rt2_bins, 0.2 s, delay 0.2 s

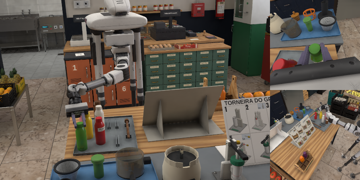R 988 -341 141, 86 9 -50, 10 -100 0, 33. Base. Camera 2371 -331 776, -93 18 -33, 21 98 -4

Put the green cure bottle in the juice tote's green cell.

0 128 128 138 128 128 128 202 128 128 128
